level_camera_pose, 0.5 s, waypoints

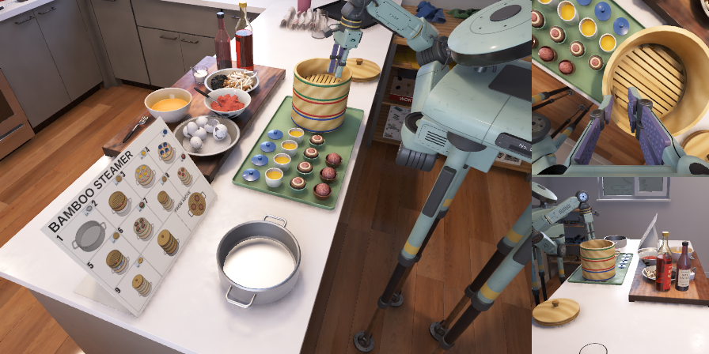R 244 560 1133, -14 99 -1, -26 -2 96, 24. Base. Camera 809, 0 68 73, 100 0 0
R561640533486599499474498596024 B500500500

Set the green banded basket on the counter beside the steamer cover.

R557640526487599497478500598024
